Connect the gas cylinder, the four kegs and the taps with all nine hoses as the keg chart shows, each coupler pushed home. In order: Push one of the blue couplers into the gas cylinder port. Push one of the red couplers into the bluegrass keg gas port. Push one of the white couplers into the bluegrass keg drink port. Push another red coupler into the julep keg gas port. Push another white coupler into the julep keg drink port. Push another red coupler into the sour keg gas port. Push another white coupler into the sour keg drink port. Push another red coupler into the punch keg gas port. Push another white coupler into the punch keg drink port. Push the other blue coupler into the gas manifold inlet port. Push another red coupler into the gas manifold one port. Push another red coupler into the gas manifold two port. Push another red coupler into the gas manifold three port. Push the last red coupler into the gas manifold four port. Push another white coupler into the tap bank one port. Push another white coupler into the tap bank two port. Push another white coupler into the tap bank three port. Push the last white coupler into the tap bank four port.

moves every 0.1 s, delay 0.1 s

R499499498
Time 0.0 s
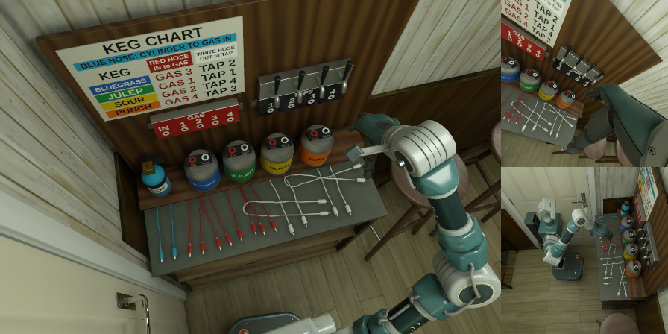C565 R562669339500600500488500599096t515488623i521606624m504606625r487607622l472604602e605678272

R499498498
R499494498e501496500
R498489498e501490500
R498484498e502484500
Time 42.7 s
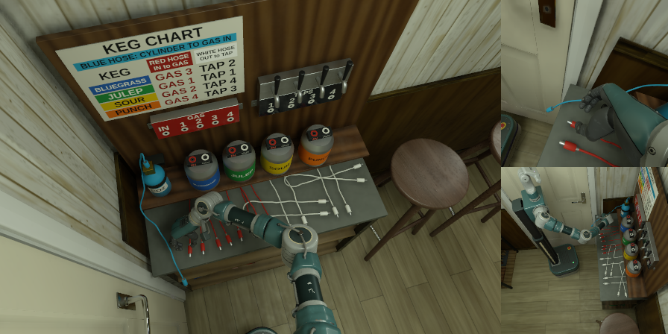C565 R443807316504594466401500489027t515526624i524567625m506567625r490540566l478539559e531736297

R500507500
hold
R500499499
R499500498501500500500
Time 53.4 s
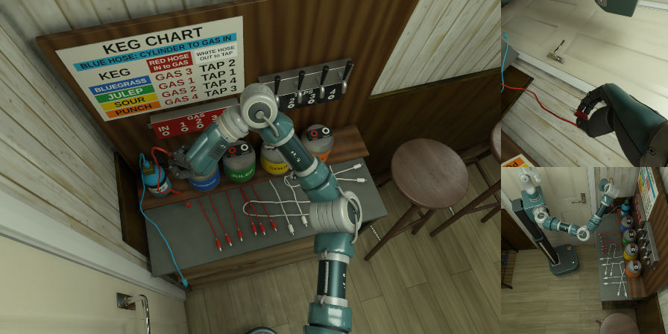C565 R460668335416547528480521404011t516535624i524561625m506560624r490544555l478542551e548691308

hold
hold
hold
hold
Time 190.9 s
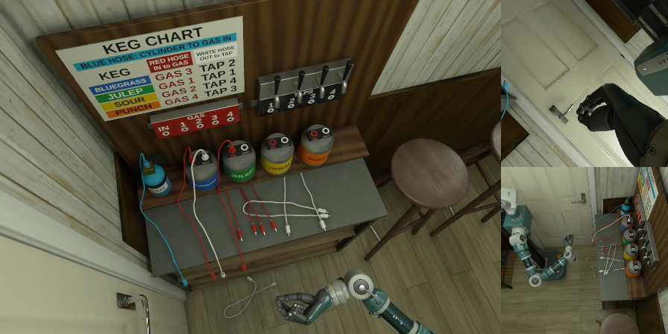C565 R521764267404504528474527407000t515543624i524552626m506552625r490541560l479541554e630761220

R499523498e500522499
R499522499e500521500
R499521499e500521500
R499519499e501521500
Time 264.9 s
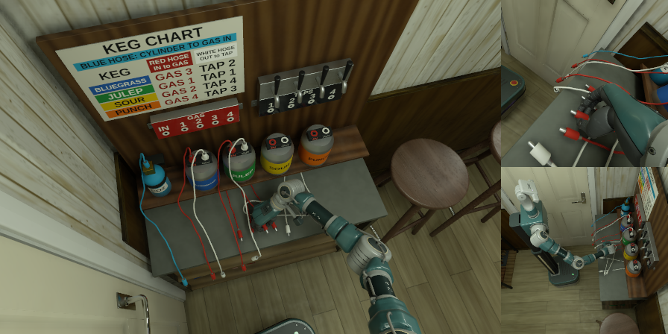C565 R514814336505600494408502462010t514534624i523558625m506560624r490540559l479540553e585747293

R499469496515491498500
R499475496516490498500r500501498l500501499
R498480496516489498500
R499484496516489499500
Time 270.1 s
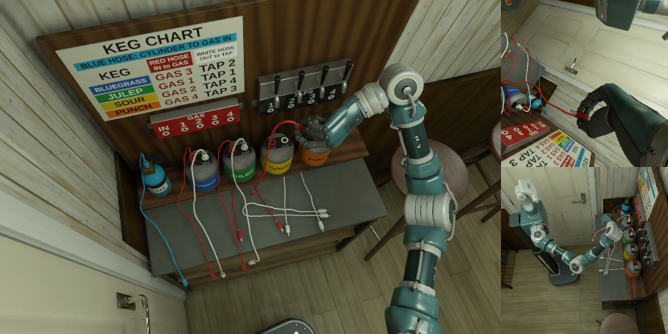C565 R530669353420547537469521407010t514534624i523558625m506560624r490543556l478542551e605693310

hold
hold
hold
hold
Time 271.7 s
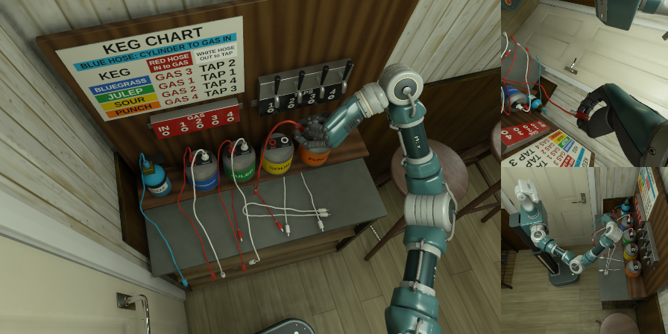C565 R530669353420547537469521407010t514534624i523558625m506560624r490543556l478542551e605693310

hold
hold
hold
hold
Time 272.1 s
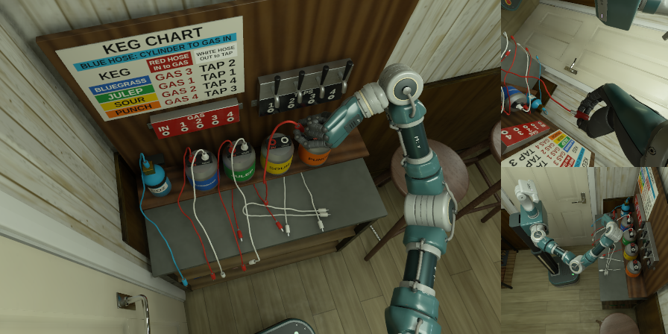C565 R530669353420547537469521407010t514534624i523558625m506560624r490543556l478542551e605693310

hold
hold
hold
hold
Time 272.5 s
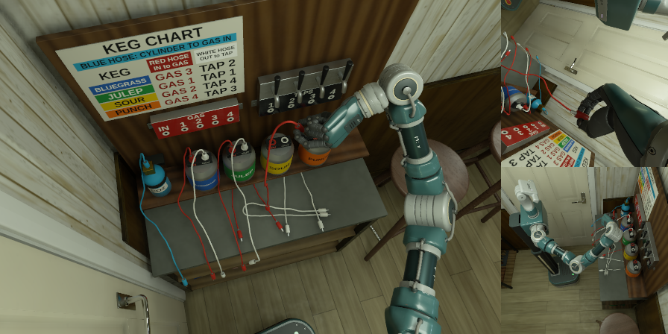C565 R530669353420547537469521407010t514534624i523558625m506560624r490543556l478542551e605693310

hold
hold
hold
R503499484501498501500t503525490i498487495
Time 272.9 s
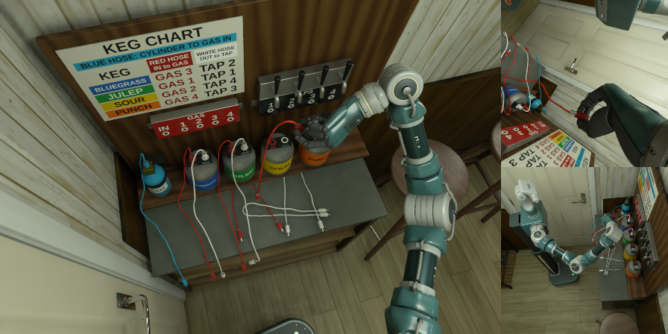C565 R530669353420547537469521407010t514534624i523558625m506560624r490543556l478542551e605693310

R507498470502497502500t503524490m499489495
R512498457502495504500t503523491i499488496
R514499451503494505500m499490496
R514503449503494505500t503522492
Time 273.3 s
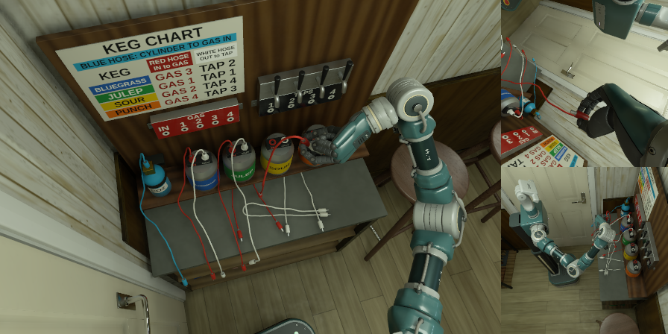C565 R534668338416542534474523406010t514534624i524558626m506560624r490543556l478542551e614698305

R513506449503494505500e531517478
R512510449502494505500
R512514450502494505500
R513520453502494506500
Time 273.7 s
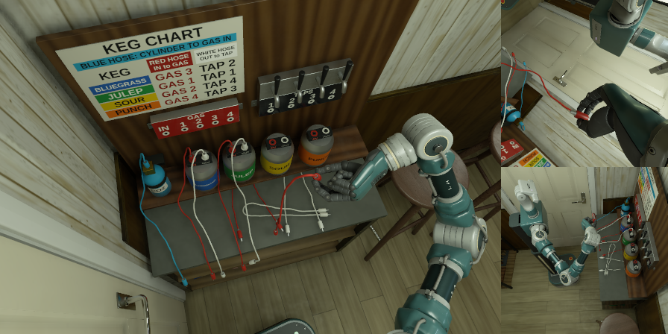C565 R539672318411535529479525406010t514534624i524558626m505560625r490543556l478542551e628704294

R513524457502494506500e545501452
R509525467501495505500e540493454
R505523476500496503500e526499466
R502523483500497503500e508519481
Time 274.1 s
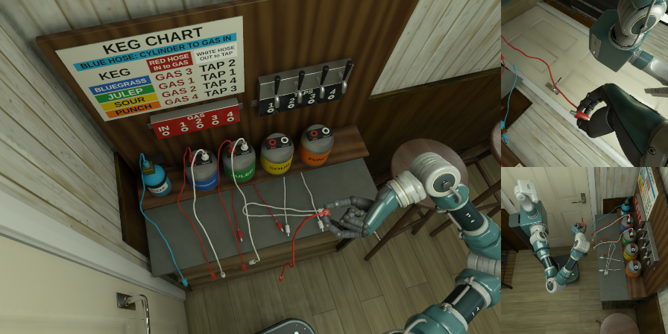C565 R543682304407528524483526405010t514534624i524558626m505560625r490543556l478542551e643704277

R502526485500498503500e497541487
R503536487500498503500e493554484
R504546489500498503500e489559478
R502551494499499503500e489553474
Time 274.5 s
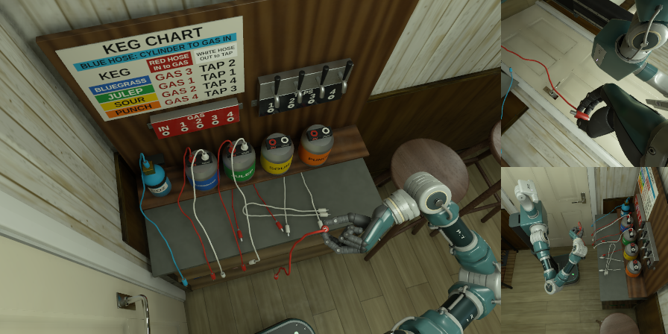C565 R544699298405523521485525404010t514534624i524558626m505560625r490543556l478542551e641723271

R500552499499500503500e493538472
R498552505499500502500e496528474
R497551510498501502500
R495549516497502503500
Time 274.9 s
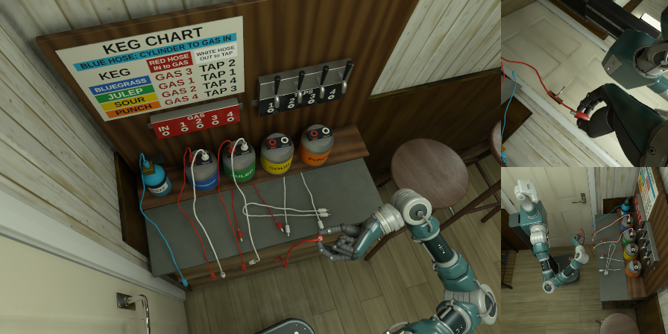C565 R544717301404520521484523404010t514534624i524558626m505560625r490543556l478542551e637737260

R493546522497503503500
R491540529496505503500
R489534535496506503500
R488526540495508504500
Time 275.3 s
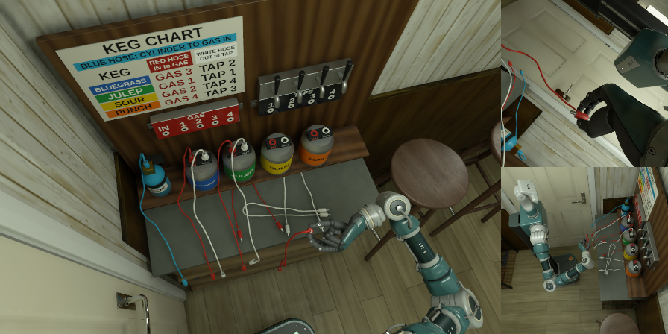C565 R541734313405516525477517404010t514534624i524558626m505560625r490543556l478542551e632744260

R486518544495509504500
R486510546495509503500t504521492m500490495
R485503547495509503500e475507525
R485498547495509503500e474505526
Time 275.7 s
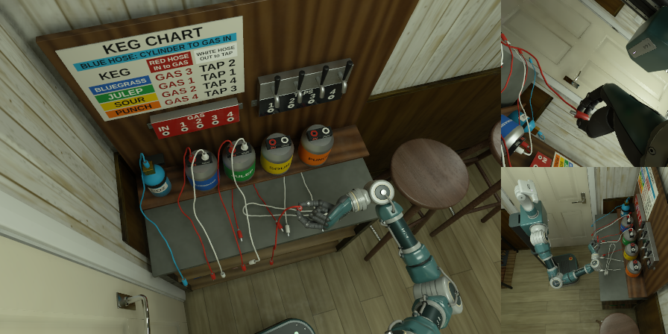C565 R535740335408512537464507407010t515534624i525558626m506560624r490543556l478542551e622748269

R485495547495510503500e474502526
R486494548495510503500
R486494548495510503500
R486494548496511503500
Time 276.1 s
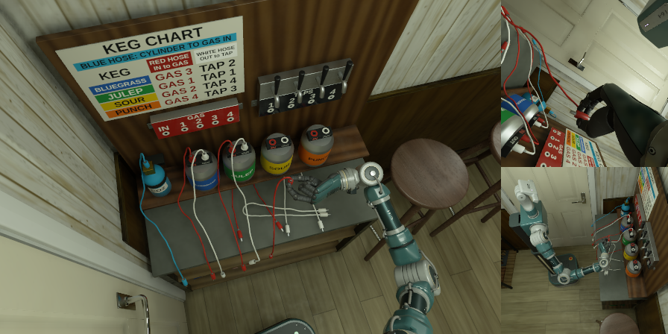C565 R530738353412511546453499412010t515534624i525558626m506560624r490543556l478542551e612748280

R485495547496512503500
R485496547496512503500
R486497548496512502500
R487499548497514502500
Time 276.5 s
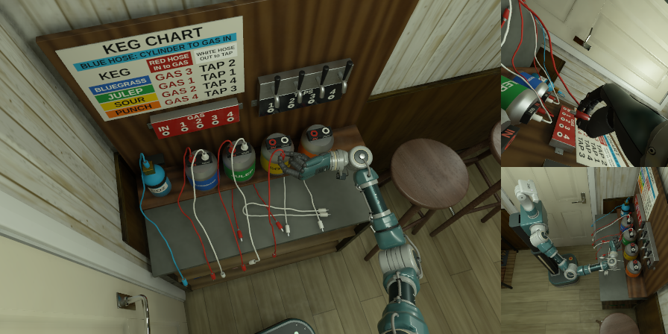C565 R524737377421511560439492422010t515534624i525558626m506560624r490543556l478542551e601745290

R488503546498515501500
R490513542499516501500
R492522535500515500500
R495529521500510500500
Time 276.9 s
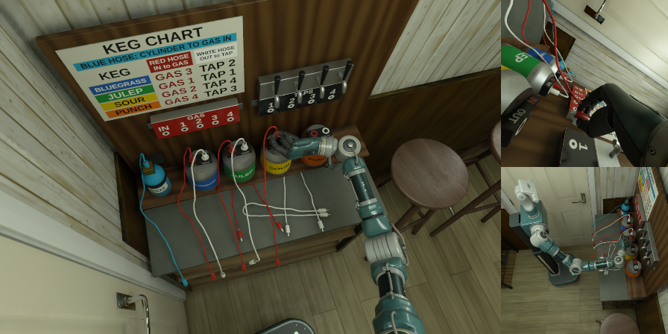C565 R521743393433512574426490434010t515534624i525558626m506560624r490543556l478542551e591743296

R498525509501505500500
R500515502
hold
R500499498i497488495
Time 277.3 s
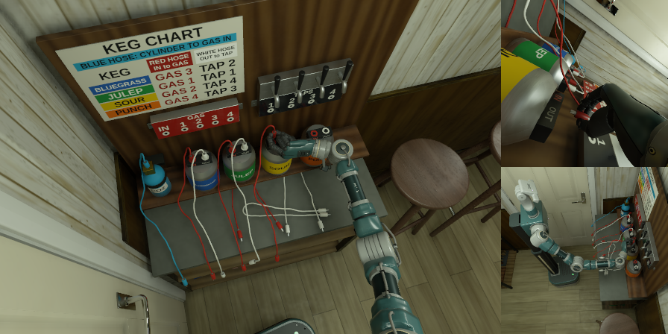C565 R521750396436511576423490437010t515534624i525558626m506560624r490543556l478542551e588744296

hold
hold
hold
hold
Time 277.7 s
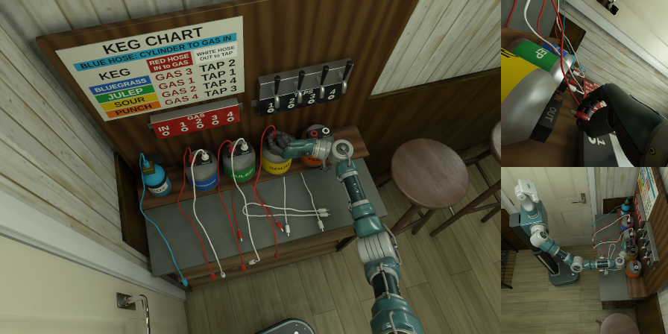C565 R521750396436511576423490437010t515534624i524558625m506560624r490543556l478542551e588744296

hold
hold
hold
hold
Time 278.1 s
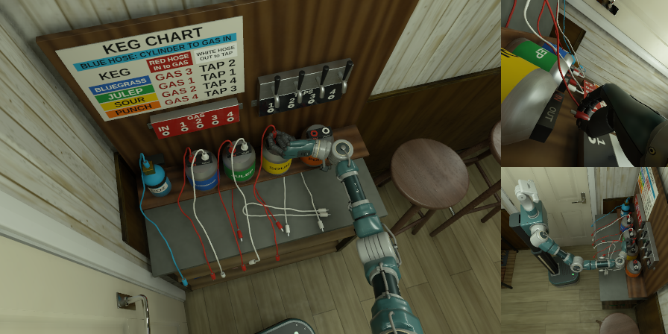C565 R521750396436511576423490437010t515534624i524558625m506560624r490543556l478542551e588744296

hold
hold
hold
hold
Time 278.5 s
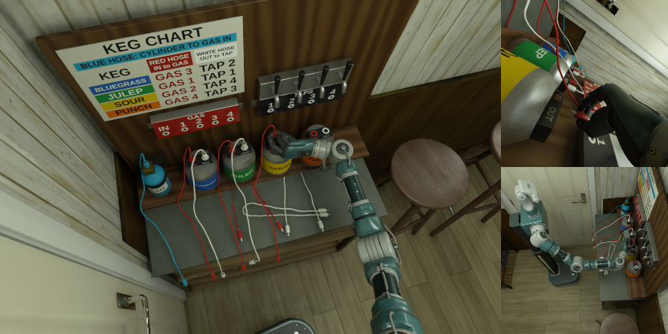C565 R521750396436511576423490437010t515534624i524558625m506560624r490543556l478542551e588744296

hold
hold
hold
hold
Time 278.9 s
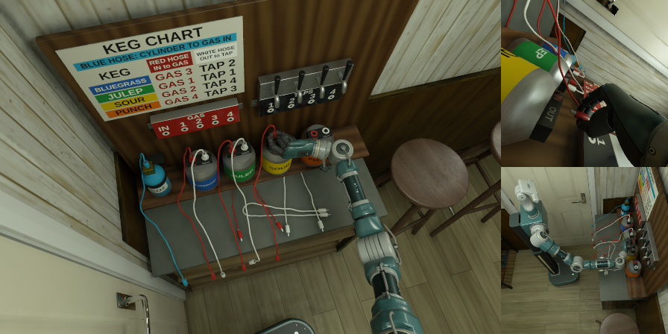C565 R521750396436511576423490437010t515534624i524558625m506560624r490543556l478542551e588744296

hold
hold
hold
hold
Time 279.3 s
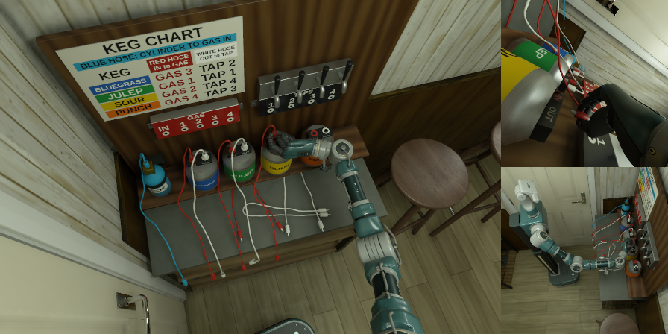C565 R521750396436511576423490437010t515534624i524558625m506560624r490543556l478542551e588744296

hold
hold
R499502498499500498500
R498505498499500497500e496500501
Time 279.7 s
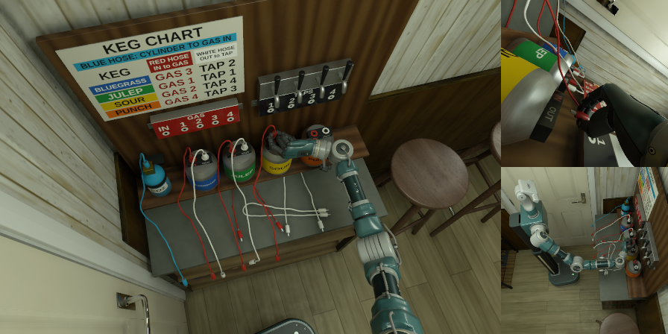C565 R521750396436512576423490437010t515534624i524558625m506560624r490543556l478542551e588744296

R498507498499500496500
R498508497499500497500
R500507498
R500508498500500499500
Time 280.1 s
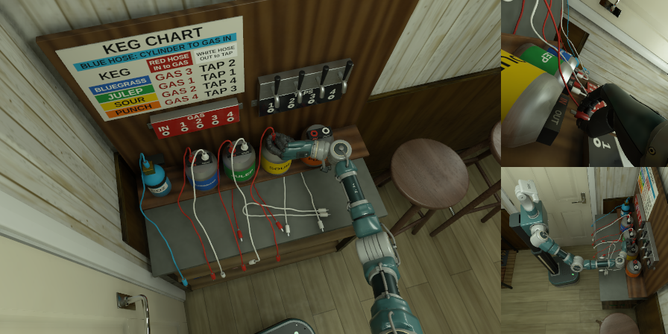C565 R521754395437516576422493437010t515534624i524558625m506560624r490543556l478542551e588744296

R499508498
R499508498499500500500
R499508498499500501500
R499507498499500502500
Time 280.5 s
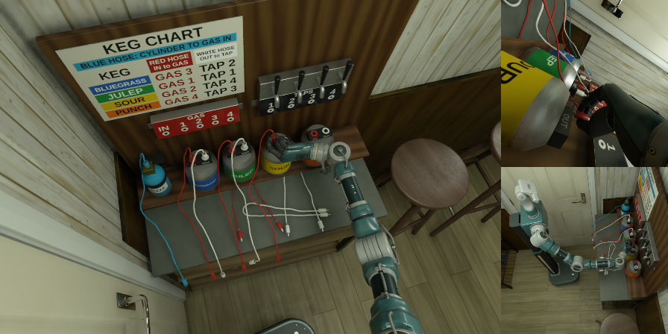C565 R521757395437515576423492437010t514534624i524558625m506560624r490543556l478542551e587745296

R499506498
hold
hold
hold
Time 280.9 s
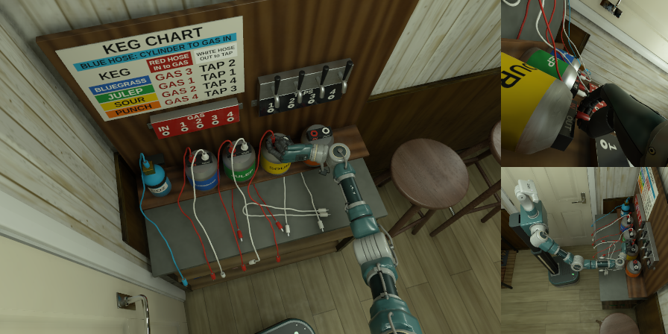C565 R521758395437515576423490437010t514534624i524558625m506560624r490543556l478542551e586745296

hold
hold
hold
hold
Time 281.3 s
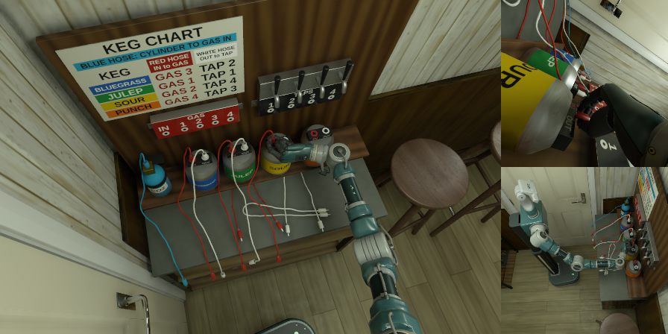C565 R521758395437515576423490437010t514534624i524558625m506560624r490543556l478542551e586745296

hold
Rt506522492m500490495
hold
hold
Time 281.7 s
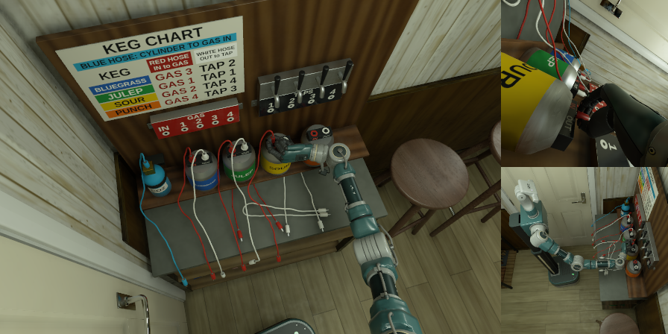C565 R521758395437515576423490437010t514534624i524558625m507560624r490543556l478542551e586745296

hold
hold
Rt505521492m499491496
Rt502510497i499495498m500496498
Rt500499500i500501500m501500500
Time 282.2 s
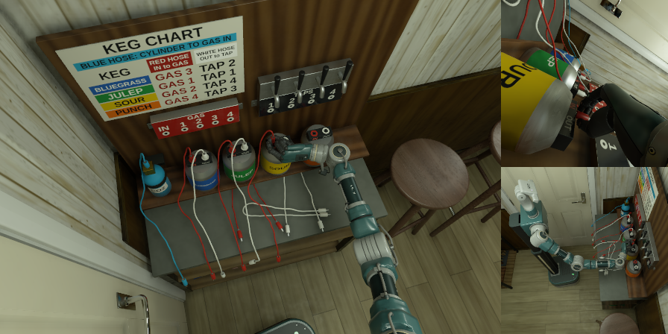C565 R521758395437515576423490437011t514533624i524558625m507560624r490543556l478542551e586745296

R500501498m500501500
R500500499499500499500t500498500i500501500m500501500
R500496499494499498500t501498500i500502500m499502500
R500492499489498496500t501497500i500503500m500503500
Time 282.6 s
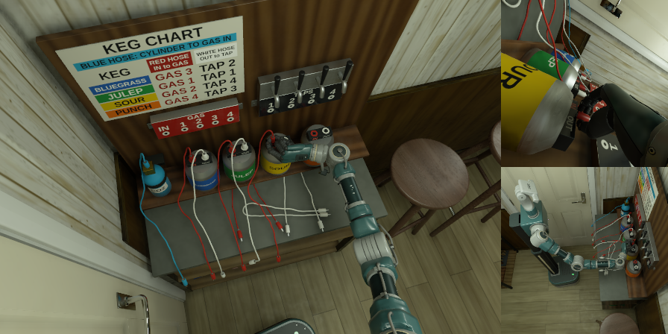C565 R521758395437519575423489437015t513531624i524560625m507562625r490543556l478542551e586744296

R499489500485496495500t501498500
R499488500484496494500i500503500m500501500r500499502l500499501
R499489501484496494500i500503500r500497503l501497503
R499490500484497494500i500502500r500498506l500499504
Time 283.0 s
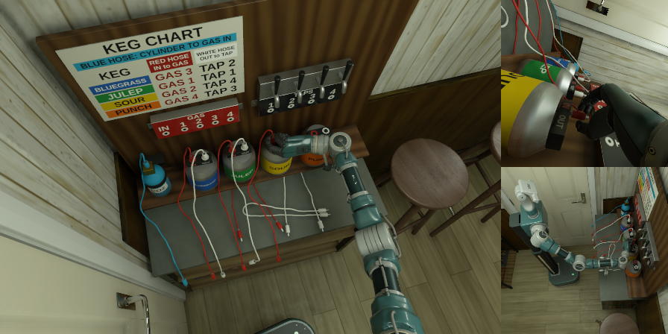C565 R521755396435539565425481437020t514529624i524564625m507564625r490541557l478541552e586736302

R498489501484497494500r500499504l500499503
R498489501484497494500m500501501r500500503l500500506
R498489501484496494500r500500502
R499491500485497494500t501500500r500500502
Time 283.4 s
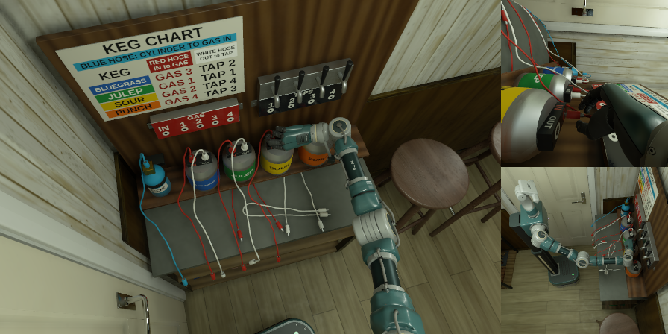C565 R520751397436559549426471439021t514529624i524564625m507565625r490540563l478539559e581724310

R499493498490498496500r500500502
Rr500500502
Rr500500502
Rr500500502
